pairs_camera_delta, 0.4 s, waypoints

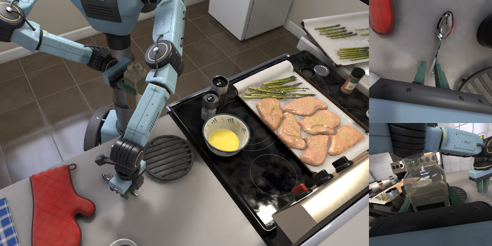R -149 -126 999, 79 51 -34, -61 61 -50, 63. L -176 216 934, -12 65 75, 50 -61 61, 22. Camera 890, 4 -61 -79

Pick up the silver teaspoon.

R: position x=+0 y=+0 z=+0 grip=-11 | L: position x=+3 y=-3 z=+5 rotation rx=+0.0 ry=+0.0 rz=+0.1 grip=-3
